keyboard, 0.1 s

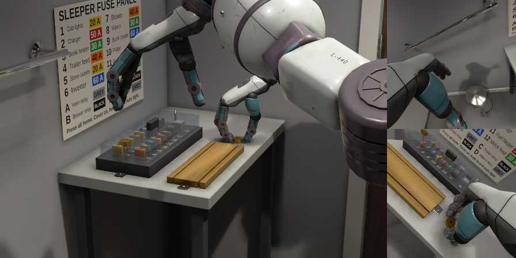R 119 567 1661, 0 100 0, -99 0 15, 28, tips 21 33 153, 34 82 155, 9 82 155. L -63 308 1112, 0 100 0, 100 0 1, 119, tips 21 13 152, 30 -130 154, 6 -130 154. Base. Camera 1408, 0 31 95, 100 1 0

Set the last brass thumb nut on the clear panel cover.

R> x9 thumb 0 1 0 index 0 -2 0 middle 0 -2 0
